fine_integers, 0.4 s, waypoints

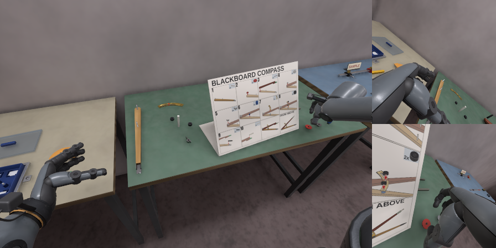R 534 -709 68, 3 0 -100, 69 -73 3, 27, tips 17 16 108, 27 76 109, 6 44 75, -13 40 67. L 448 152 197, 53 -80 -30, -82 -57 7, 96, tips 17 13 122, 29 -106 123, 6 -107 125, -18 -107 121. Base. Head -15 44. Camera 130 -22 576, 70 -19 -69, -26 -96 0
53401,-70927,6780,29046,11528,476,2706,1733,1639,10787,2666,7621,10908,560,4369,7486,-1311,4032,6670,44790,15220,19672,19189,-9445,13634,9600,1686,1264,12196,2906,-10598,12349,560,-10690,12459,-1799,-10702,12099,0,0,0,-2668,7625

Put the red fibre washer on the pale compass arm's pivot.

53402,-71830,3909,29156,10846,304,2688,1738,1649,10803,2666,7523,10908,560,4370,7497,-1313,4032,6681,44756,15232,19686,19176,-9445,13644,9600,1683,1261,12197,2905,-10594,12350,560,-10686,12460,-1800,-10705,12098,-1,0,2,-2673,7625
